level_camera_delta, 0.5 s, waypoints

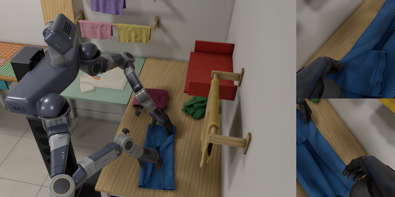R 2 1080 795, 0 100 0, 96 0 27, 45, tips 15 16 124, 21 77 125, 4 77 125, -13 77 121, -27 79 110. L 67 1159 1091, 5 100 -3, -87 6 49, 96, tips 15 13 123, 21 -104 125, 4 -106 126, -13 -107 122, -28 -102 104. Base. Camera 1982, 0 64 77, 100 0 0

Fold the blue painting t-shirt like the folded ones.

R496500496501483499479t501511499i500493500m500495499r500496500l500497500 L500475495500500500475t500484502i500516501m500521500r500521500l500521506 B500500500
